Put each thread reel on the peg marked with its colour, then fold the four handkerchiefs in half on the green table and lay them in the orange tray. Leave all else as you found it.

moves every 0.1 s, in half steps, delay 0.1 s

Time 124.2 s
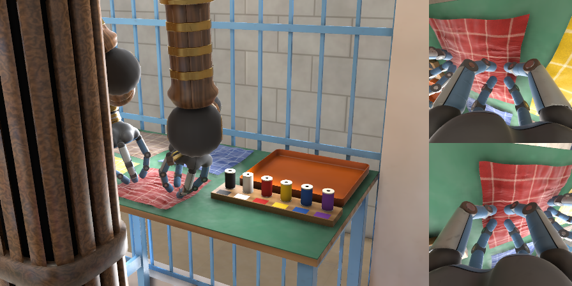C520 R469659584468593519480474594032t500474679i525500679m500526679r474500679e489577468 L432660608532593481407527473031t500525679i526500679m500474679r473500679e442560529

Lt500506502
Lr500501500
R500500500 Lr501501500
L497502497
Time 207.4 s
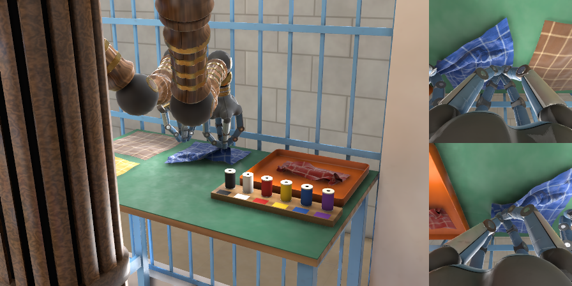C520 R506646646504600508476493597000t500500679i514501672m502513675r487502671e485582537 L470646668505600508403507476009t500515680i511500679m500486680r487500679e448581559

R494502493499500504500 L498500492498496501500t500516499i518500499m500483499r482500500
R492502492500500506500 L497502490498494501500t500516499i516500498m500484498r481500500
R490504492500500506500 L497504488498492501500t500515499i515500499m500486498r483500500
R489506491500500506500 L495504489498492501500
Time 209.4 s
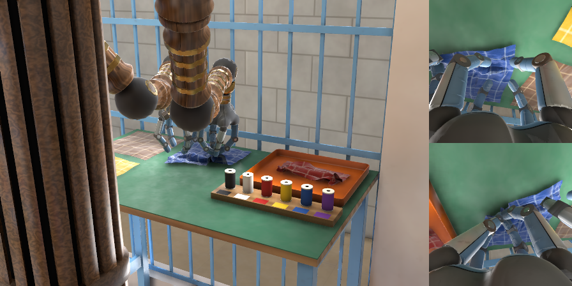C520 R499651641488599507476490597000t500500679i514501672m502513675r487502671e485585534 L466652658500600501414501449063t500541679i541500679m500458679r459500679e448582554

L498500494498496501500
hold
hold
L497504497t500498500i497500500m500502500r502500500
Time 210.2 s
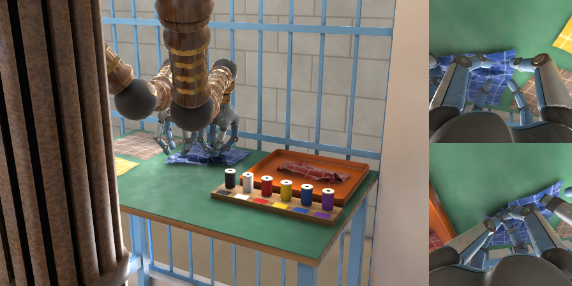C520 R499651641488599507476490597000t500500679i514501672m502513675r487502671e485585534 L465655657500600500415500447048t500535677i533500676m500467676r466500676e448582553

L495516495t500503502i505500503m500495503r496500503
L496516495r496500502
L496516495
L497514497
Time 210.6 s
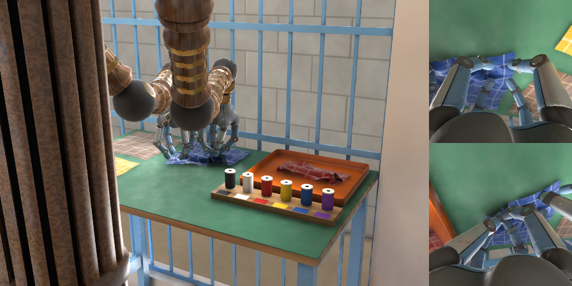C520 R499651641488599507476490597000t500500679i514501672m502513675r487502671e485585534 L464659656500600500415500447053t500537678i535500679m500464678r464500679e447584553

L498512499
L499510498
L499508498
hold
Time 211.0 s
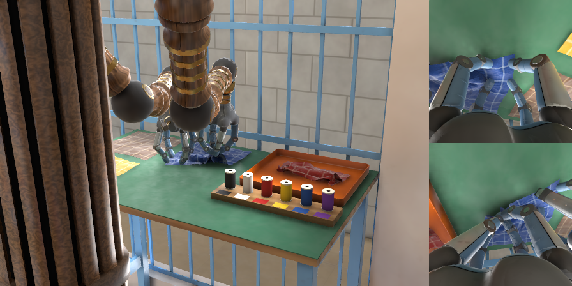C520 R498651641488599507476490597000t500500679i514501672m502513675r487502671e485585534 L464661656500600500415500447054t500537679i537500679m500464679r463500679e446584553

hold
Lt500496500i495500500m500504500r505500500
hold
Lt500495500i495500500m500505500
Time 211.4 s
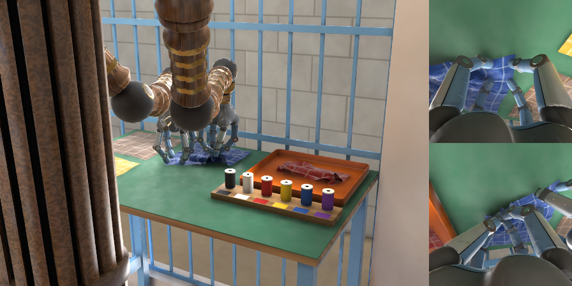C520 R499651641488599507476490597000t500500679i514501672m502513675r487502671e485584534 L464661656500600500415500447050t500535679i534500679m500466679r464500679e446584553

L501504496t500495500i495500500m500505500r500500499
Lt500495500i495500500m500505500r499500500
Lt500501500i494500500m500505500r498500500
Li494501500m500505500
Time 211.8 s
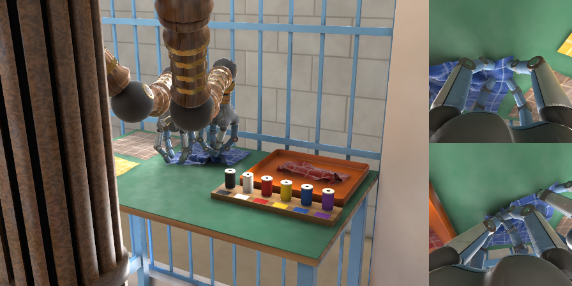C520 R498651641488599507476490597000t500500679i514501672m502513675r487502671e485584534 L464661656500600500415500447041t500532679i530500680m500471679r465500679e446584553

Lt500502500i493500499m500505500
Li493499499m500505500
Li493499499m500505500
Li494499500m500501500
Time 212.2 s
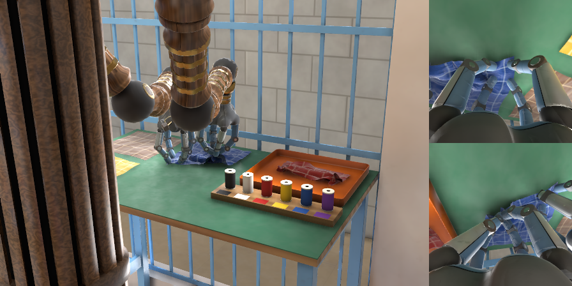C520 R499651641488599507476490597000t500500679i514501672m502513675r487502671e485584534 L465661656500600500415500448039t500534679i523500679m500476679r464500679e446584553

Li495500500
Li495500500
Li494500500
Li494500500
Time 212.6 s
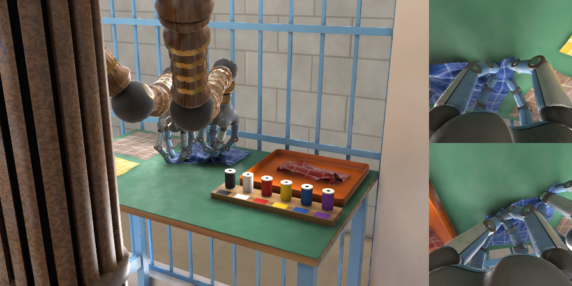C520 R499651641488599507476490597000t500500679i514501672m502513675r487502671e485585534 L464661656500600500415500447039t500534679i518500679m500475679r464500679e446584553

Li494500499
Li493500499
Li493500499
Li493500499
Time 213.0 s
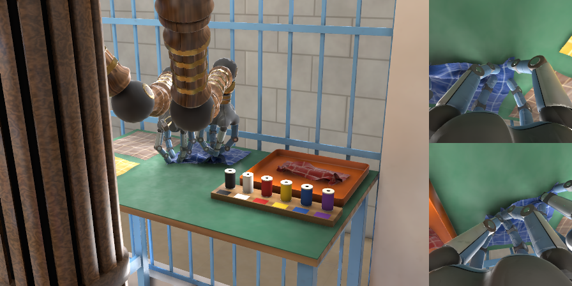C520 R499651641488599507476490597000t500500679i514501672m502513675r487502671e485584534 L465661656500600500415500448038t500534679i514500680m500476679r464500679e446584553

Li492500499
Li491500500
Li490500500
Lt500498499i490499497m500502499r501500499
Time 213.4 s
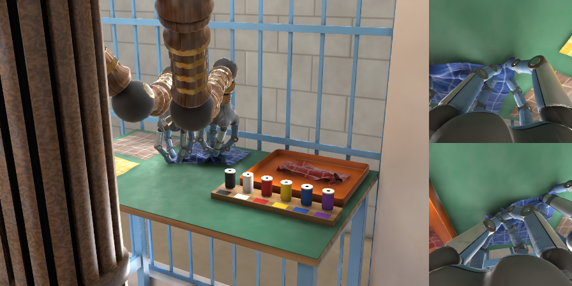C520 R499651641488599507476490597000t500500679i514501672m502513675r487502671e485584534 L465660655501600499415500448038t500534679i510501683m500476679r464500679e446584553

Lt500489495i481499486m500515492r514500494
Lt500480491i469499475m500527484r527500487
Lt500478488i469500471m500532479r532500482
Lt500485492i476497481m502526483r523500487
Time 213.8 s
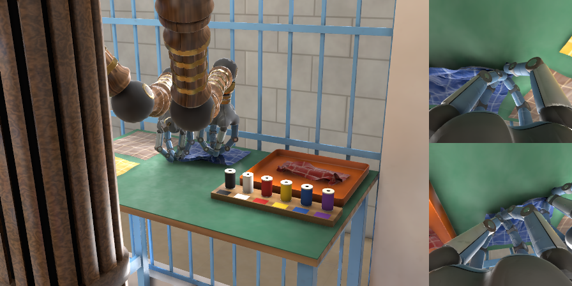C520 R498651642488599507476490597000t500500679i514501672m502513675r487502671e485585534 L464662656500600500415500447007t500517672i492503670m499491672r479501672e446584553

Li475497483
Li479496487m500519487
Lt500491495i482495489
Lt500493497i493493497m498511493r514507493
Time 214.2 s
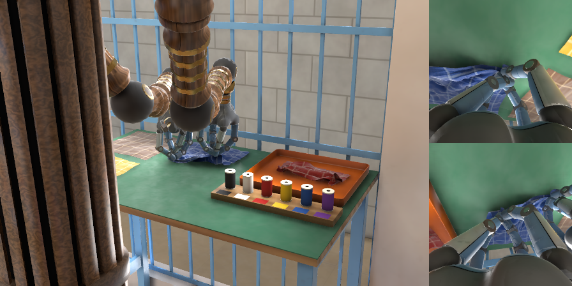C520 R498651641488599507476490597000t500500679i514501672m502513675r487502671e485585534 L464662656500600500415500447000t500514670i475507661m502500666r487493669e446584553

Li494493497r513507493
Lt500490495i494492495m498513492r515507492
Lt500484494i493492494m497518491r520507490
Lt500482493m497519490r522507489
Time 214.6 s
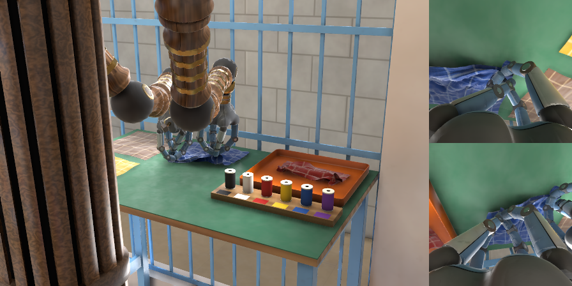C520 R499651641488599507476490597000t500500679i514501672m502513675r487502671e485585534 L464662656500600500415500447000t500514674i472507660m503502668r489493670e446584553

Lt500481491m497521488r523507488
Lt500478488m496523485r524508486
Lt500477487m496523484r524508485
Lt500476486m495526484r525508484
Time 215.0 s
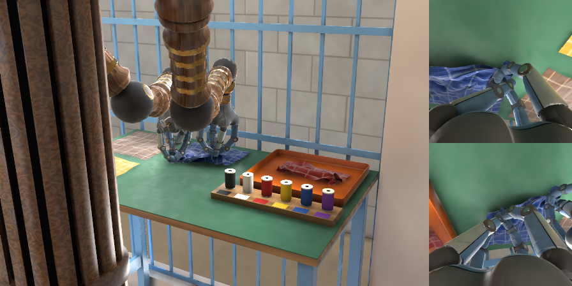C520 R499651641488599507476490597000t500500679i514501672m502513675r487502671e485584534 L464661656500600500415500447000t500515678i472507661m505504672r492492673e446584553

Lt500475485m495527484r525508483
Lt500474484m495528483
Lm494528481r524509483
Lt500471482i497493497m494527480
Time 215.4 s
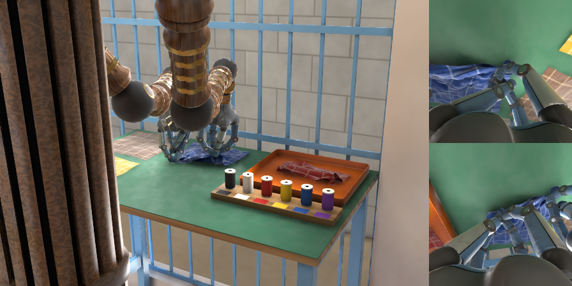C520 R499651641488599507476490597000t500500679i514501672m502513675r487502671e485584534 L465661656500600500415500447000t500517681i470507659m506509674r498489670e446584553

Lt500470481m494526479
Lr514511489
Li501493501m494525479
Lt500469480
Lr514512489
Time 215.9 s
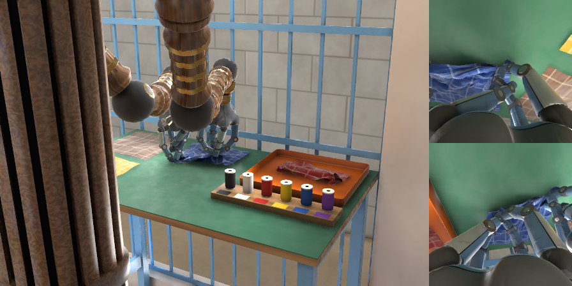C520 R499651641488599507476490597000t500500679i514501672m502513675r487502671e485585534 L465661657500600500415500448000t500517681i468506656m506510674r503487668e446584553

Lm494526479
hold
L492508494
L495504495t500469480r515512489
hold
Lm494526479r514512489
L499498498
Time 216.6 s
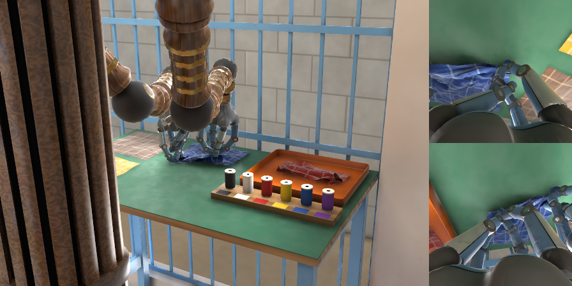C520 R499651641488599507476490597000t500500679i514501672m502513675r487502671e485585534 L465661656500600500415500447000t500517682i468506656m506510673r504488668e446584553

hold
hold
hold
Lt500468479
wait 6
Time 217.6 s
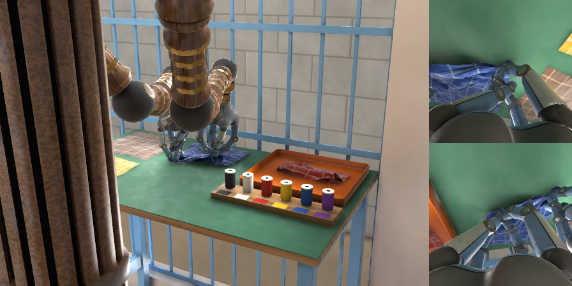C520 R499651641488599507476490597000t500500679i514501672m502513675r487502671e485585534 L465660656500600500415500447000t500517682i468506656m506510674r504488667e446584553

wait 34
L499496498
L499494498
L502490499
L504486501
R500496500 L505484503502502499500
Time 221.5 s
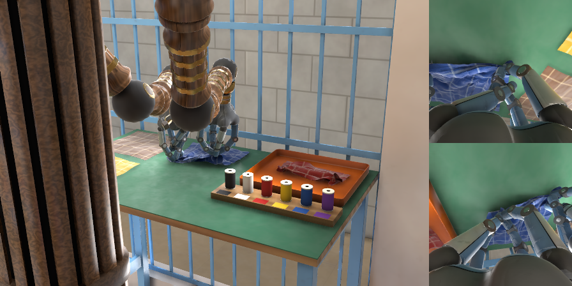C520 R499651641488599507476490597000t500500679i514501672m502513675r487502671e485585534 L465659657500600500415500447000t500517682i468506656m506510674r504488667e447583554

R502496501501500498500 L505482503
R503494503 L506478507502504499500
R504494505501500498500 L508478508502506499500
R506492507503502495500 L511478509503506497500t500475484i511494507m494514486r506512496
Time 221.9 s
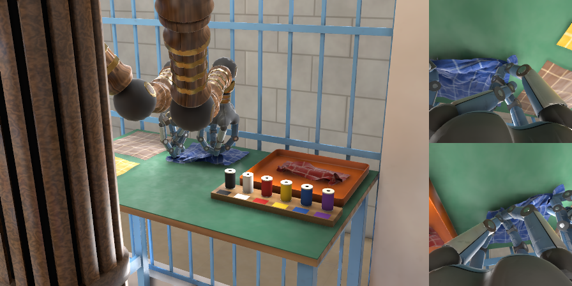C520 R499651642489599508476490597000t500500679i514501672m502513675r487502671e485584535 L466655658500600501414501450000t500517682i468506656m506510674r504488667e448582554

R506490507503502495500 L512478513503508497500t500481488i521495511m494504490r500512500
R504490505503500495500 L509480512504508499500t500484491i524495514m494499494r496512502
R503492503 L506484509504506499500t500492495i528496517m494491501r493513504
R502496501501500498500 L505488505503504497500t500496498i522496515m494491503r495511503
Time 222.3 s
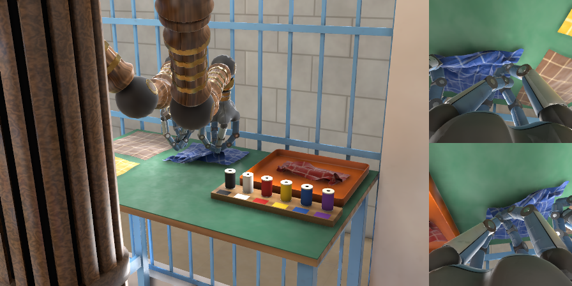C520 R500649644493599509476489597000t500500679i514501672m502513675r487502671e485584535 L469651661502600504411503455000t500514680i483505665m507503673r493489674e449582556

R502496501 L503490503501504498500i517495511r498508501
L502494501i515495510
hold
Lt500497498i515496509
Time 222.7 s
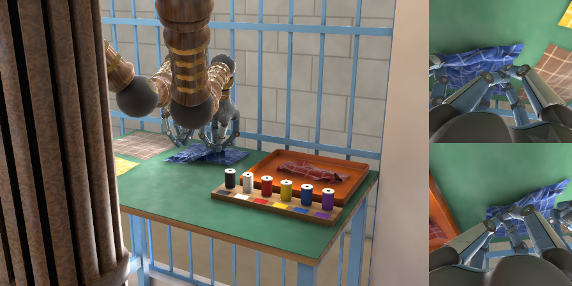C520 R501649645494599510476489597000t500500679i514501672m502513675r487502671e485584535 L469650663503600504410505457000t500514680i488505668m504496676r487492677e449581556

hold
Li515498509r502505499
L497500497t500503499i523498511m497492501r495505500
L495500495500502500500t500514500i538498513m496477503r484505502
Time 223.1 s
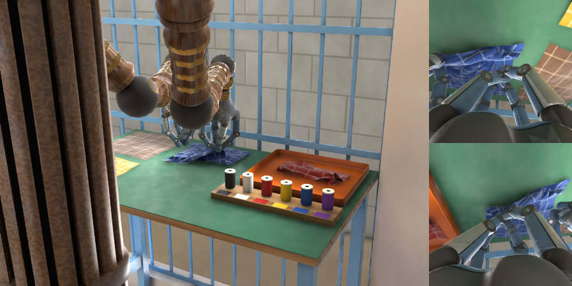C520 R501649645494599510476489597000t500500679i514501672m502513675r487502671e485584535 L469650662503600504410505457003t500516680i491505667m503493676r486492677e449581556

R499498496 L492500494501504502500t500519500i540498511m497469502r477505501
R497500497 L492502492501506502500t500517499i534498506m498475501r480503501
R497500497 L492502492498506501500t500511499i519498501m500485500r488502500
R499500496 L490502492498506501500
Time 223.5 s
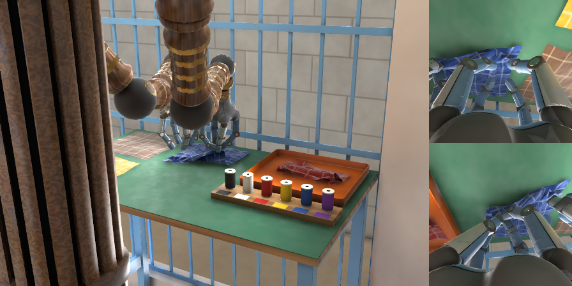C520 R500649645494599510476489597000t500500679i514501672m502513675r487502671e484584535 L468650661502600504408504460053t500537679i534502679m500463678r463498679e447583555

R499500496 L490502492498506501500i504499500m500499500r499501500
R496500495 L490504492498506501500t500499500i501499500e501498504
L490504492499506502500t500499500m500501501
R499500496 L492502492501506502500r501501500
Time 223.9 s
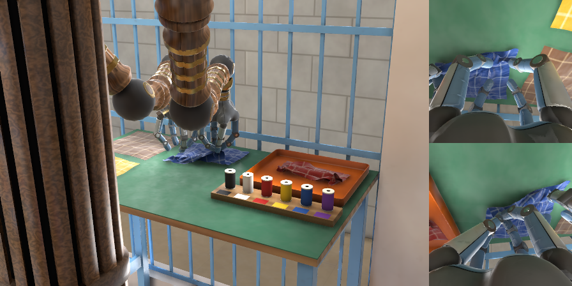C520 R500649644494599510476489597000t500500679i514501672m502513675r487502671e484584534 L465652660502600502406503465055t500537679i537501679m500462678r462499678e446583555

R499500496 L490502492500506500500i500499500
L490502492498506501500m500501500
R497500497 L492502494498506501500
R497500497 L492502494498506501500
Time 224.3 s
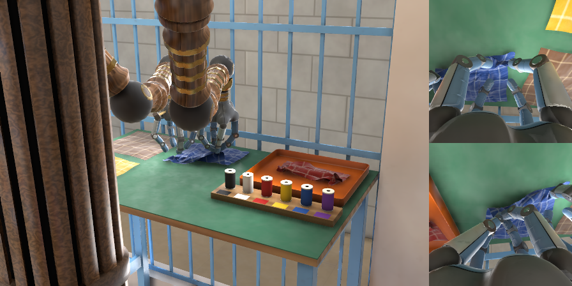C520 R500650644494599510476489597000t500500679i514501672m502513675r487502671e484584534 L463652659501600502405502469054t500537679i537500679m500463679r463500678e445585555

L490502492498506501500
R499498496 L490502492501506502500
R498500494 L492502492501504502500
R496500495 L492502492498504501500
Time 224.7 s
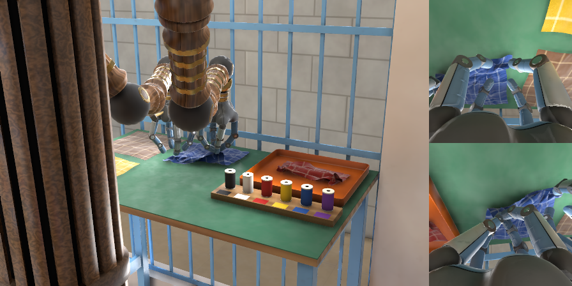C520 R499650643494599510476489597000t500500679i514501672m502513675r487502671e484585533 L461653658500600501404501473054t500537679i537500679m500463679r463500678e443586554

L492506494498504501500
L495510495500504500500
L497514497
L499518496
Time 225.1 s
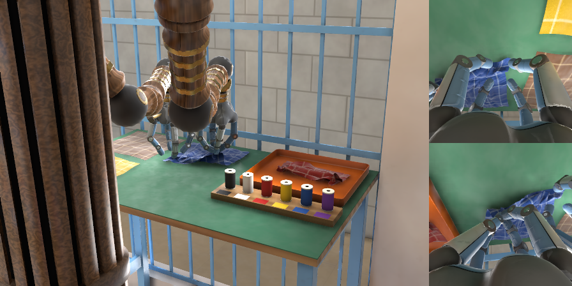C520 R499650643494599510476489597000t500500679i514501672m502513675r487502671e484585533 L460656657500600500403500476054t500537679i537500679m500463679r463500678e441587554

L499520496
L499520498
L499514498
L499508498
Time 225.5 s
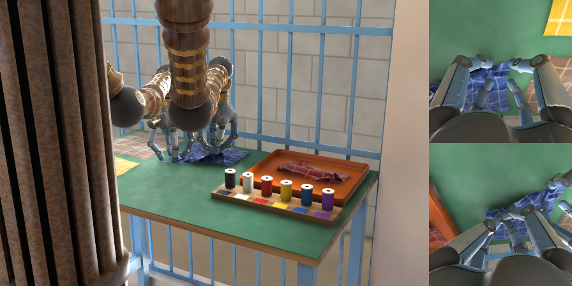C520 R499650643494599510476489597000t500500679i514501672m502513675r487502671e484585533 L460660657500600500403500476054t500537679i537500679m500463679r463500678e440588554

L499504498
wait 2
Lt500497499i498500500m500503500r502500500
Lt500494500i495500500m500505500r504500500
hold
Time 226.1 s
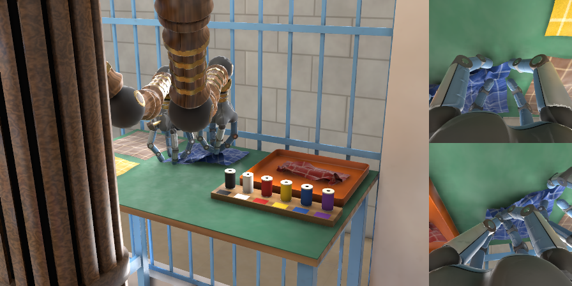C520 R499650643494599510476489597000t500500679i514501672m502513675r487502671e484585533 L460661657500600500403501476049t500534679i535500679m500465679r465500678e440588554

Lt500495500i495500500m500505500r504500500
Lt500495500i495500500m500505500r504500500
Lt500495500i495500500m500505500r504500500
Lt500495500i495500500m500505500r504500500
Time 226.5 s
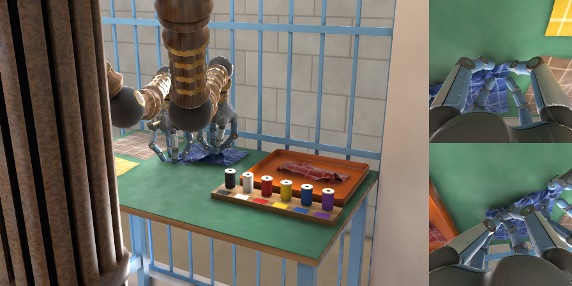C520 R499650643494599510476489597000t500500679i514501672m502513675r487502671e484585533 L460661657500600500403501476038t500528679i530500679m500470679r469500679e440588554

Lt500495500i495500500m500505500r504500500
Lt500495500i495500500m500505500r504500500
Lt500495500i495500500m500505500r504500500
Lt500495500i495500500m500506500r505500500
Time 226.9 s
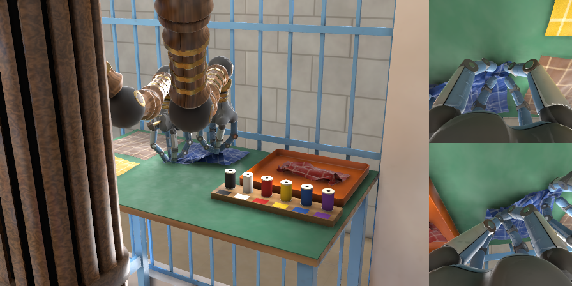C520 R499650643494599510476489597000t500500679i514501672m502513675r487502671e484585533 L460661657500600500403501476026t500522679i524500679m500476679r473500679e440588554

Lt500495500i494500500m500506500r505500500
Lt500495500i494500500m500506500r505500500
Lt500494500i494500500m500506500r505500500
Lt500494500i494500500m500506500r505500500
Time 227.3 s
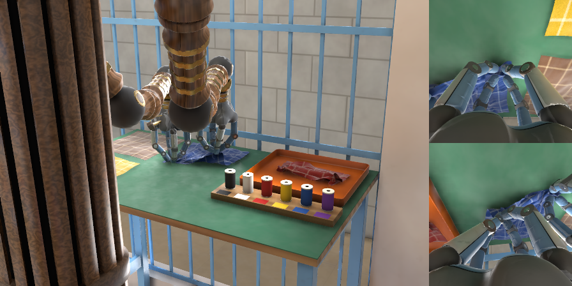C520 R499650643494599510476489597000t500500679i514501672m502513675r487502671e484585533 L460661657500600500403501476014t500516679i518500679m500483680r479500679e440588554

Lt500494499i494500499m500507499r505500499
Lt500494500i493500499m500507499r506500500
Lt500494500i493500499m500508499r506500500
Lt500494499i492500498m500503498r506501499
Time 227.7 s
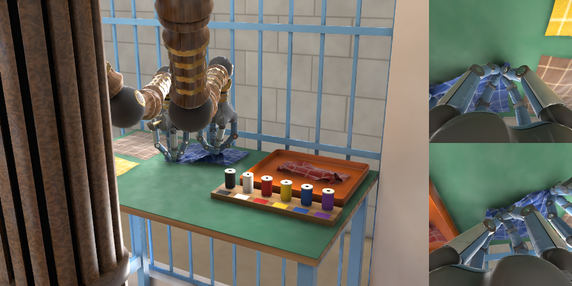C520 R499650643494599510476489597000t500500679i514501672m502513675r487502671e484585533 L460661657501600500403501476004t500510680i515500681m500486681r483499680e440588554

Lt500498499i497500498r508501499
Lt500498498r509501498
Lt500491495i487501493m501513494r511501494
Lt500481489i472501484m501525485r523501484
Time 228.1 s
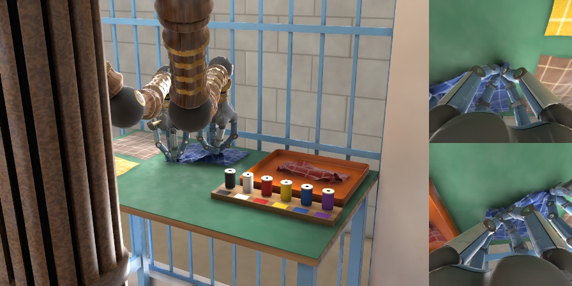C520 R499650643494599510476489597000t500500679i514501672m502513675r487502671e484585533 L460660657501600500403501476001t500509680i515499681m499488680r486499681e440588554

Lt500473482i461501472m501536474r534501473
Lt500472481i458500469m501538471r537503471
L499502496i459500469
Lr536503472
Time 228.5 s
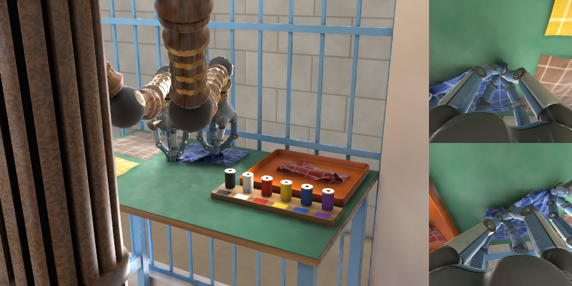C520 R499650643494599510476489597000t500500679i514501672m502513675r487502671e484585533 L460660657501600500403501476000t500507679i510503680m499489679r487497680e440588554

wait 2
L499500498
L502496499
L502492501e515490508
L502488501
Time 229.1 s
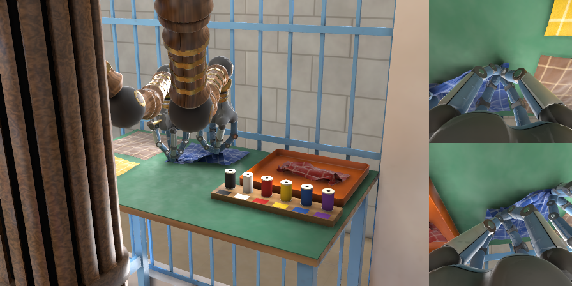C520 R499650643494599510476489597000t500500679i514501672m502513675r487502671e484585533 L460660657501600500403501476000t500506679i511501680m499489680r487497679e441587554

L505484503
L508480506
R502496501499500498500 L508476508502500499500
R503494503 L509476510504500499500
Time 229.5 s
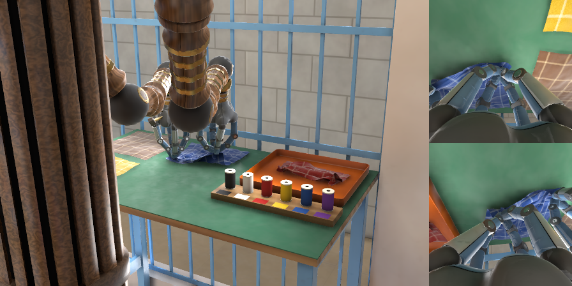C520 R499650643494599510476489597000t500500679i514501672m502513675r487502671e484585534 L462656659501600500403501476000t500506679i511499680m500490679r487496679e443585555

R503494503499500498500 L511478511504500499500
R502496501497500497500 L512478513503500497500
R503496503 L510478514503500497500
R503494503499500498500 L509482512504500499500
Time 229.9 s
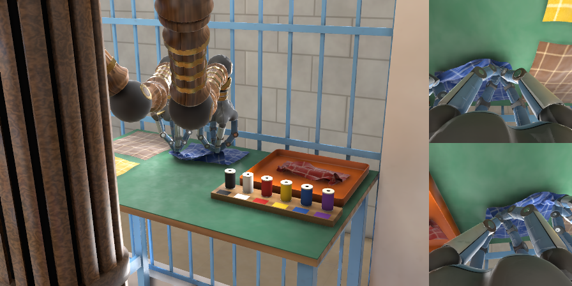C520 R500649645496600508476491597000t500500679i514501672m502513675r487502671e484583536 L464652662502600503403503476000t500506679i511499680m500490679r487496679e445584557

L508486506
R500496500 L505490503502500499500
hold
hold
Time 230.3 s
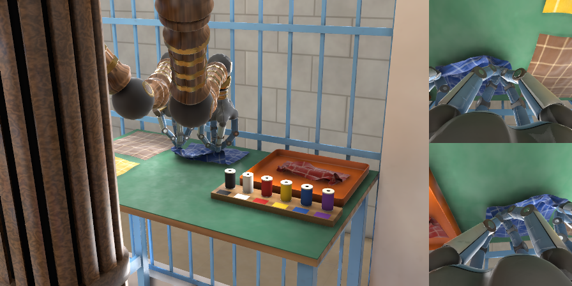C520 R500649645496600508476491597000t500500679i514501672m502513675r487502671e484583537 L466649664502600505403504476000t500506679i511499680m500490679r487496679e446583558

L499498498
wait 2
R501494498499500498500 L500494500
R504490501499500496500 L501492502501500498500
R507486504500500494500 L500488506
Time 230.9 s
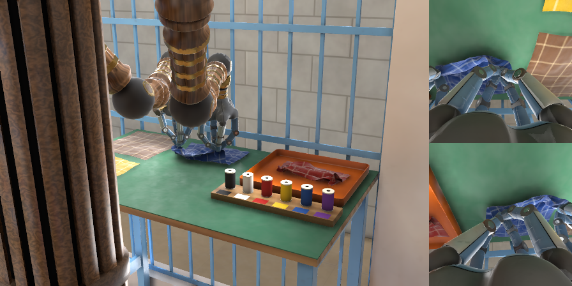C520 R501648646498600508476492597000t500500679i514501672m502513675r487502671e484582537 L466648665503600505403504476000t500506679i511499680m500490679r487496679e446583558

R507482504500502494500 L501484510504500499500
R510480508500502494500 L504482515504500499500
R513482511500500492500 L505484517503500497500
R516486512502500493500 L505488519503500497500
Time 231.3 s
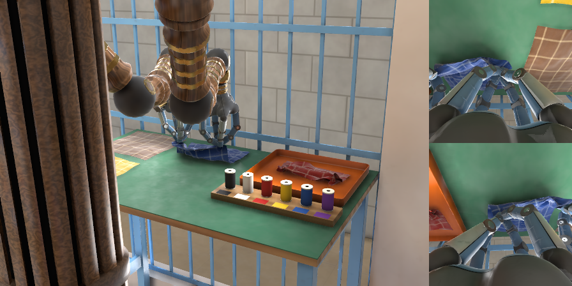C520 R503644648503600508476493597000t500500679i514501672m502513675r487502671e484581539 L466645669505600507403506476000t500506679i511499680m500490679r487496679e447582560

R515488517503500495500 L508492521505500496500e513486517
R517494518505500495500 L510494520506500498500
R518498520505500496500 L510498520506500498500
R518502520505500496500 L512502520
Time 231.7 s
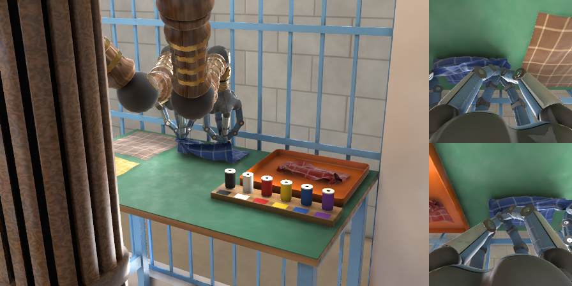C520 R507643653506599511476491597000t500500679i514501672m502513675r487502671e485579542 L468645674506599510403509477000t500506679i511499680m500490679r487496679e449580563

R517504524505500496500 L512504520503500497500
R516510522505500496500 L512508520505500496500
R516512522505500496500 L512512520
R517514524506500498500 L513514517504500499500
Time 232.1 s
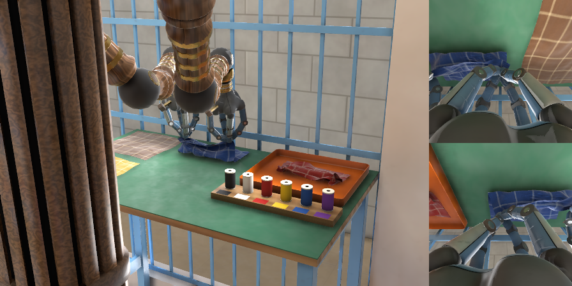C520 R511646659509599514476489596000t500500679i513501672m502513675r487502671e487575545 L471647679508599512403511477000t500506679i511499680m500490679r487496679e449578567

R517516524506500498500 L513516519
R515518519 L511516516503500497500
R512512515503500497500 L509512512503500497500
R509508510503500497500 L506508509
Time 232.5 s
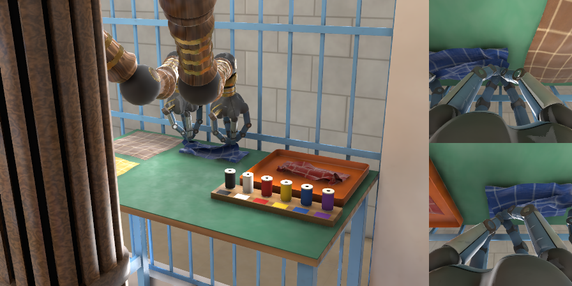C520 R515650664510598516475487596000t500500679i513501672m502513675r487502671e489572549 L474651683509599514403512477000t500506679i511499680m500490679r487496679e449577570

R506504507504500499500 L505502505502500499500
R503500503 L502500501
hold
hold
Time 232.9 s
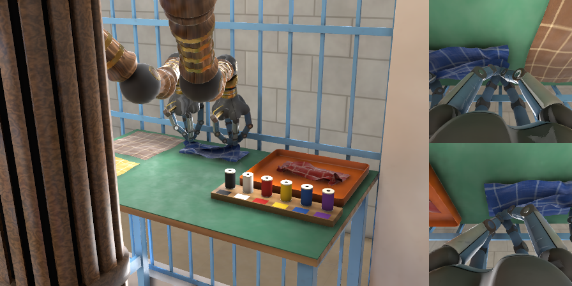C520 R515651666511598518475485596000t500500679i513501672m502513675r487502671e490571550 L475652684509598515403512477000t500506679i511499680m500490679r487496679e449576571

hold
hold
hold
R499498496
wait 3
